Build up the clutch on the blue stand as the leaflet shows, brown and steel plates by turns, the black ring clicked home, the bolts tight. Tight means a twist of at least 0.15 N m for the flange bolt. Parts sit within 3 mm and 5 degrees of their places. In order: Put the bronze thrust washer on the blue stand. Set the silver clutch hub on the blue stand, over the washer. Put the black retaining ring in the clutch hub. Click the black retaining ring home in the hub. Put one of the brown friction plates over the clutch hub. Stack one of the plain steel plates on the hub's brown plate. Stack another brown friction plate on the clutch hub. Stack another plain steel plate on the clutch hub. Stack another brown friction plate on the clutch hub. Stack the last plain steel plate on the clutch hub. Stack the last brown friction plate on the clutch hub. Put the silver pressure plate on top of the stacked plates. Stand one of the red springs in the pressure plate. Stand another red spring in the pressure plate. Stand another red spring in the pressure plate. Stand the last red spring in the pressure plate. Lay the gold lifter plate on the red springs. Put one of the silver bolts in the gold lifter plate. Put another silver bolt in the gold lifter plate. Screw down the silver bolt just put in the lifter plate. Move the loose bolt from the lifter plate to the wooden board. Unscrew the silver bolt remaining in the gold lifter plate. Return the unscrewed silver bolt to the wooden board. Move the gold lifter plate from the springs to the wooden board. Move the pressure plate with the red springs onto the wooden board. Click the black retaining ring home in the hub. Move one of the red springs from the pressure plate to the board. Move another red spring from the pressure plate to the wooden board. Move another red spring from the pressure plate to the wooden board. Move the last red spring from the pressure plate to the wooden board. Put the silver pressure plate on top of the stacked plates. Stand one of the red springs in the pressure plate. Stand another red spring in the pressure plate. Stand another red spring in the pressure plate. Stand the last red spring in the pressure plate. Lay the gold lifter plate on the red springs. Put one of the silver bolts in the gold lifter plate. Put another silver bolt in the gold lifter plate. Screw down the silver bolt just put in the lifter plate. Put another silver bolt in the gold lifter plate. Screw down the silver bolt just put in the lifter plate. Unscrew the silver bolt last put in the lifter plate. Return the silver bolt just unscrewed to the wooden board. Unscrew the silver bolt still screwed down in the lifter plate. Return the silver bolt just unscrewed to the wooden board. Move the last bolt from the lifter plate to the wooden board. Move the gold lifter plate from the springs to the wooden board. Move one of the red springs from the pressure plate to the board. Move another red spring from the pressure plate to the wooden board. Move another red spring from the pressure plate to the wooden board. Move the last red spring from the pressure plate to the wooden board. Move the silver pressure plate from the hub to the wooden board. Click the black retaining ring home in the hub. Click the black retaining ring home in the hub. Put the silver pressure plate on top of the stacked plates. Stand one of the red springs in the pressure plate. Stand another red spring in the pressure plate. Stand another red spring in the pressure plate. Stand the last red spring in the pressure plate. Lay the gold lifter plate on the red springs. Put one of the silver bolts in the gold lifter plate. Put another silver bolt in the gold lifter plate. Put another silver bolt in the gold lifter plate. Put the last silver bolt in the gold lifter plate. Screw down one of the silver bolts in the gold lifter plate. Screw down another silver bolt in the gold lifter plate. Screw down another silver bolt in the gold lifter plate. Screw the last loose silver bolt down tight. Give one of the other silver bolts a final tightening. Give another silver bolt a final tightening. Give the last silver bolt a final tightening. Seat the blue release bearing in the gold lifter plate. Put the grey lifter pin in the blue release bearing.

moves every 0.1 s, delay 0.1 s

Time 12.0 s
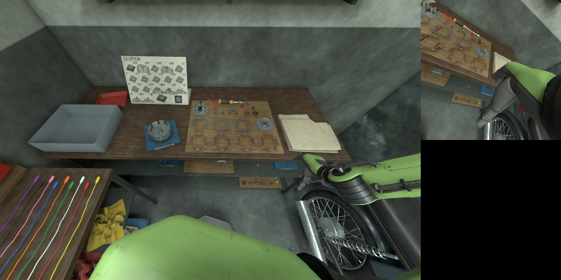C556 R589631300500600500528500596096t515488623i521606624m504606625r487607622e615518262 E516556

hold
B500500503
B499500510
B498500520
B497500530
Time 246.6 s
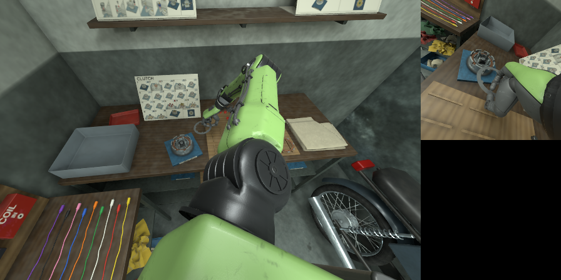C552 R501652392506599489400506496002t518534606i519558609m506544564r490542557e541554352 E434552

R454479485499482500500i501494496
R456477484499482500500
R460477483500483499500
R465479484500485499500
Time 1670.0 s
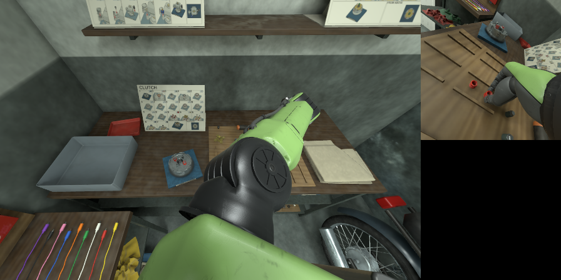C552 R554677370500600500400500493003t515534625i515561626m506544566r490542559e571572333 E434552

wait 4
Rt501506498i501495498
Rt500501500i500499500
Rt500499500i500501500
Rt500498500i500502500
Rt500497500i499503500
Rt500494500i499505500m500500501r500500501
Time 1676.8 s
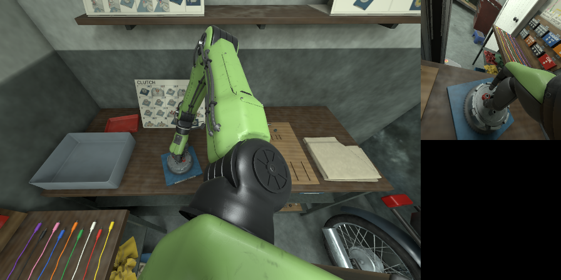C552 R470651339500600500454500411015t515526624i515568625m506544574r490541566e508537355 E434552

R500507500e500508500
Re500502500
hold
hold
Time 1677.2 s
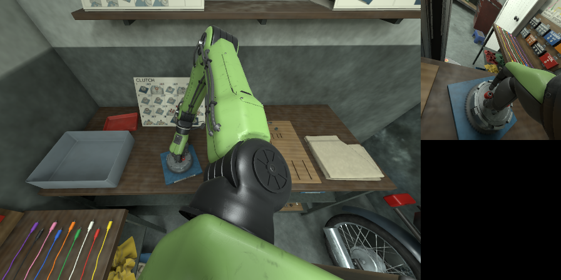C552 R470651339500600500454500411015t515526624i515568625m506544574r490541566e508538354 E434552

hold
Rt500503500i500498500
Rt500505500i500495500
hold
Rt499505500i500495500
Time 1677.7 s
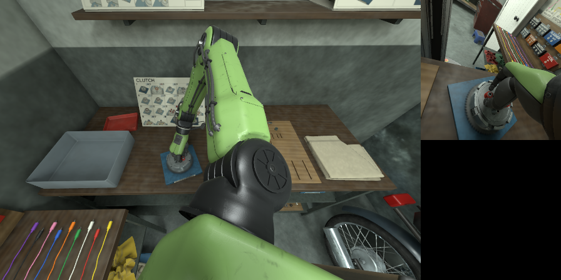C552 R470651339500600500454500411010t515529624i515565625m506544574r490541566e508538355 E434552

Rt500504500i501495500
Rt500504500i501495500
Rt500501500i500498500
Rt500504498i500496498m500500499r500500499
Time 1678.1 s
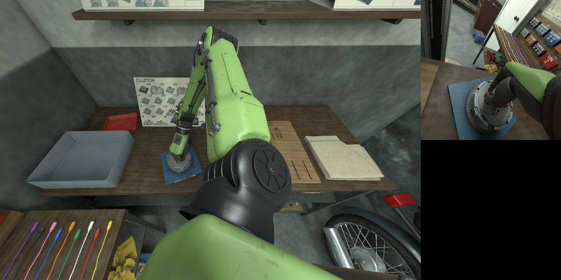C552 R470651339500600500454500411005t515532625i516561626m506544574r490541566e508538355 E434552

Rt501506498i501495498m500500497r500500497
Rt501507498i501494498
Rm500500497r500500497
Rm500500497r500500497
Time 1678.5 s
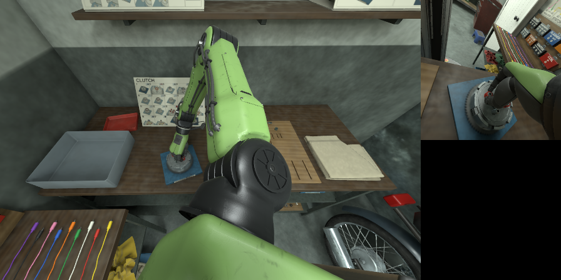C552 R470651339500600500454500411004t515533624i516561625m506544572r490541563e508538355 E434552

Rm500500497
hold
R499496500m500500497r500501498
R499489500e500490500
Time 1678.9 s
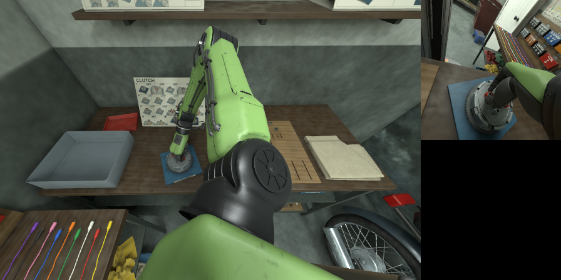C552 R470651339500600500454500411004t515533624i516561625m507544569r490541560e508538355 E434552

R500484499e500485500
R501484499e501485500
R501490499e501491500
hold
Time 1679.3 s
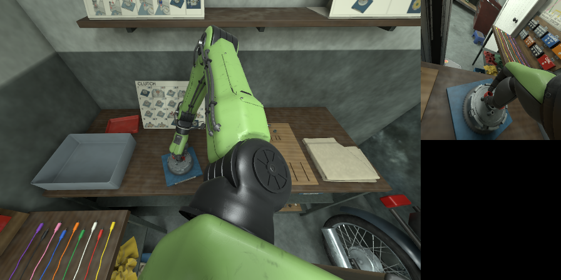C552 R470651339500600500454500411004t515533624i516561625m507544567r490542559e508539355 E434552

hold
hold
hold
hold
hold
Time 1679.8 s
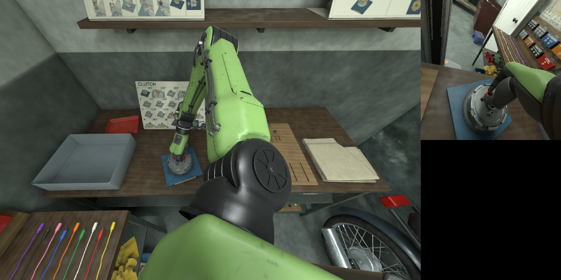C552 R470651339500600500454500411004t515533624i516561625m507544567r490542559e508538354 E434552

hold
hold
R500495502496501500500
R503491505493503500500
R513494517492507500500
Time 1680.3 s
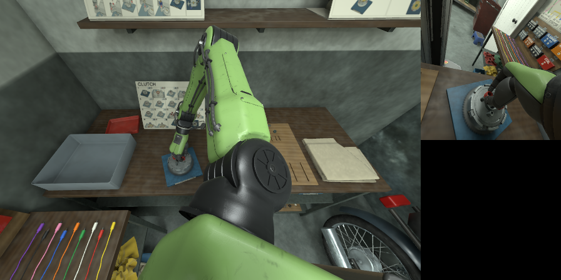C552 R470650339500600498454498411004t515533624i516561625m507544567r490542559e509538355 E434552

R526501530492510499500
R534509536495511499500
R537515535498512498500
R538518533501513498500
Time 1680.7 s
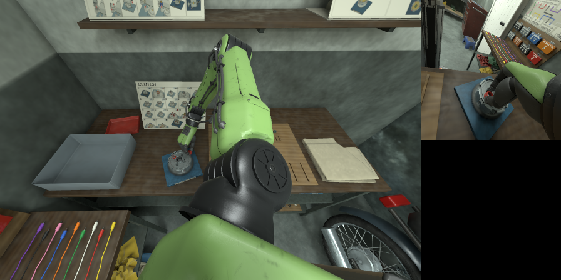C552 R479650350500599488443490419004t515533624i516561625m507544567r490542559e520544356 E434552

R539518531504514498500
R541516529504514498500
R543513528503514498500
R545511527502515499500
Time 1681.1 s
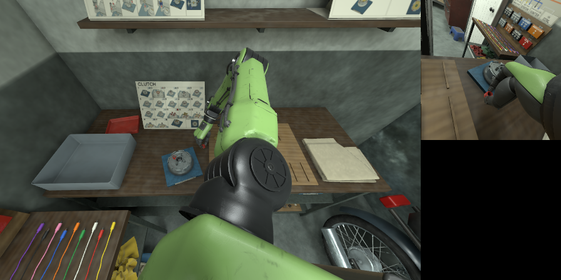C552 R496657363500600491427493432004t515533624i516561625m507544567r490542559e533551354 E434552

R546509526502516499500
R547509522503517499500
R547509518503518499500
R544511512503517499500
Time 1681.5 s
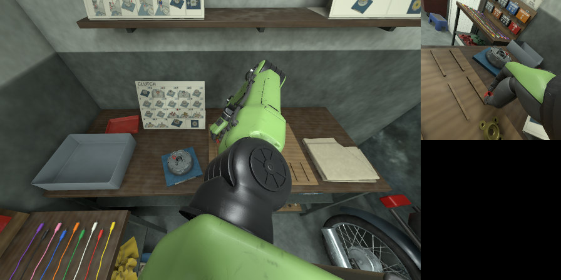C552 R516661374499600494413496451004t515533624i516561625m507544567r490542559e547558350 E434552

R538514508503515499500
R528513504503511499500
R519510502502508499500
R512507501501505499500
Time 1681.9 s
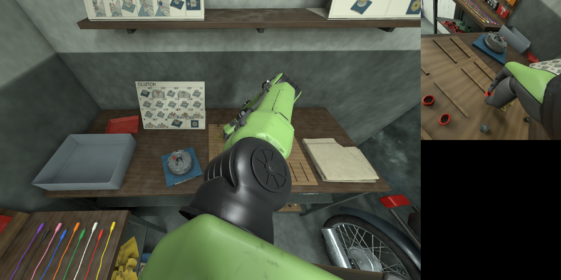C552 R533667378499600498404498472004t515533624i516561625m507544566r490542559e558564344 E434552

R507504500501503499500
R503502500
hold
hold
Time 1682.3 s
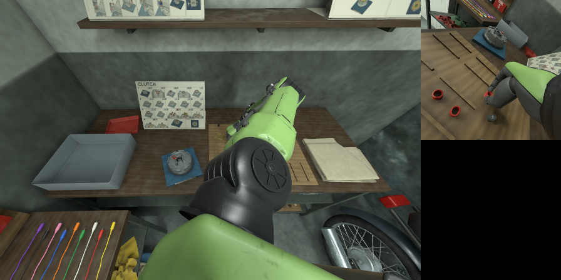C552 R537669379500600500403500477004t515533624i516561625m507544566r490542559e560566342 E434552

hold
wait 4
R500501500
R500502500
R500503500
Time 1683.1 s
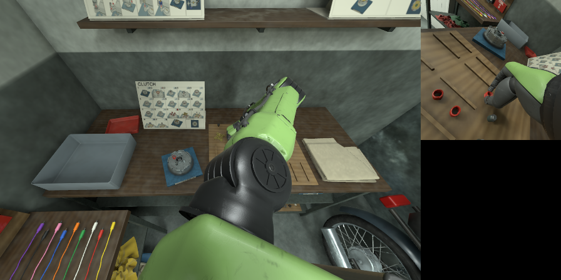C552 R537669379500600500403500477004t515533624i516561625m507544566r490542559e560565342 E434552

R500504500
R500504500
R500503500
R499503499
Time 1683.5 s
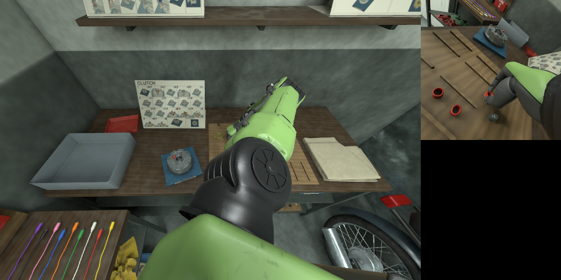C552 R537669379500600500403500477004t515533624i516561625m507544566r490542559e560566342 E434552

R500503500
R500502500
hold
hold
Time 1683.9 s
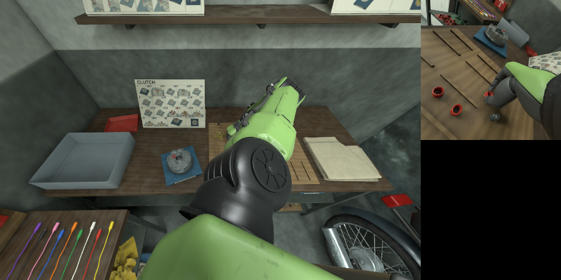C552 R537669379500600500403500477004t515533624i516561625m507544566r490542559e560566342 E434552

Rt500504499i500496499
Rt500501500i500499500
Rt500499500i500501500
Rt500498500i500502500
Rt500496500i500503500
Rt500496500i500504500
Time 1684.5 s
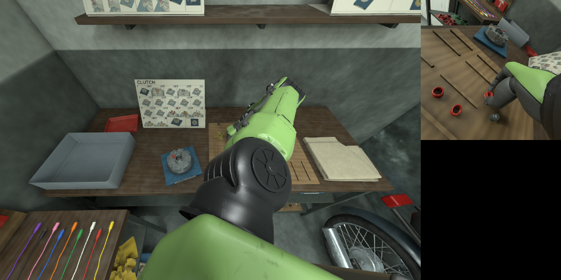C552 R537669379500600500403500477007t515531624i516562625m507544566r490542559e560566342 E434552

Rt500496500m500500502r500500501
Ri499503500m500499503r500499504
Rm500499505r500499505
Rt500499500m500500505r500499505
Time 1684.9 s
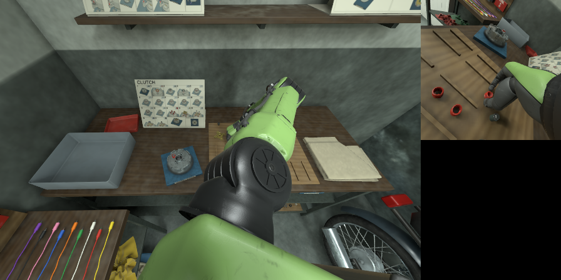C552 R537669379500600500403500477013t515527624i515567625m507544569r490541561e560566342 E434552

Rm500500504
Rr500500502
Rm500500502
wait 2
R500494500498498501500
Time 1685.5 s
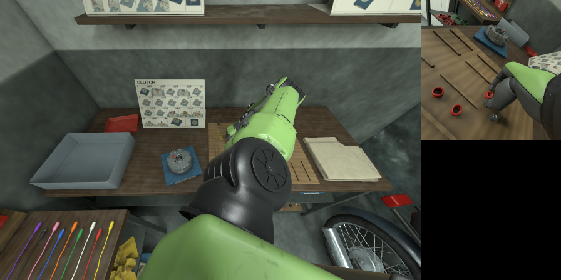C552 R537669379500600500403500477014t515527624i515567625m507543574r490540566e560566342 E434552

R500489500497496501500
R498485501496493501500
R494483500496490501500
R479483499497487501500
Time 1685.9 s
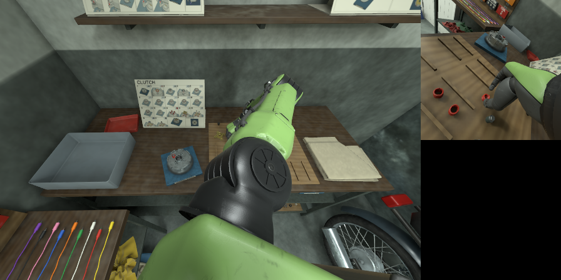C552 R536664379499600495405497469014t515527624i515567625m507543574r490541566e558564344 E434552

R464485498498484501500
R453488494499484501500
R450492491500486501500
R449493488500487501500
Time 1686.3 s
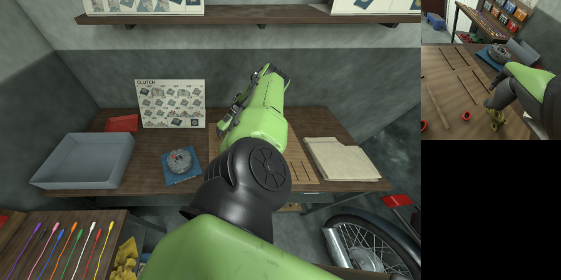C552 R520658377499600492414495449014t515527624i515567625m507543574r490541566e548559349 E434552

R450493485501488501500
R450492483501488501500
R451490482501488501500
R452488480501489501500
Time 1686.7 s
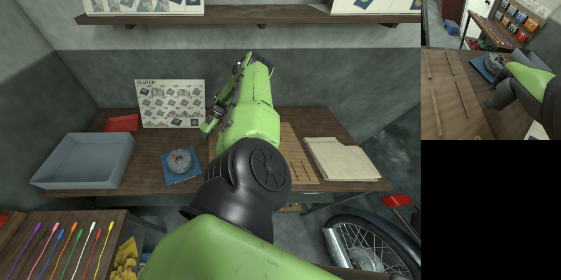C552 R498655371499600493425495434014t515527624i515567625m507543574r490541566e535553354 E434552

R453486478501489501500
R455484477501489501500
R457482475501489500500
R459480474501489500500
